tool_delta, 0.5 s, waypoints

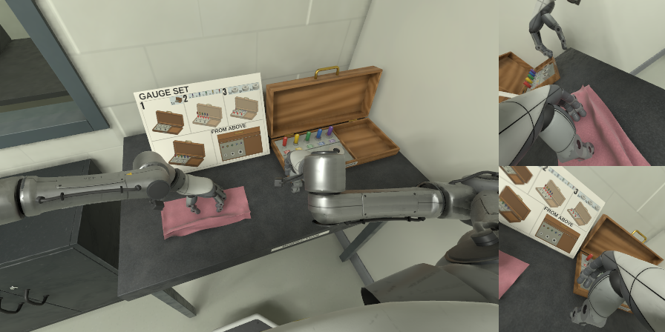R 125 548 400, 0 100 7, -5 -7 100, 45, tips 13 20 134, 25 81 136, 7 81 135, -11 83 131. L -133 652 362, 4 100 -7, -97 2 -25, 49, tips 13 -18 134, 25 -83 135, 6 -83 135, -11 -85 132. Base. Head -18 50. Camera 671, 0 77 64, 100 0 0

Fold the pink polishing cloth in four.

R500500500500500500501t500499500i500499500m500499500r500499500 L500501506501500500485t501495500i500510500m500509500r500511500 B500500500
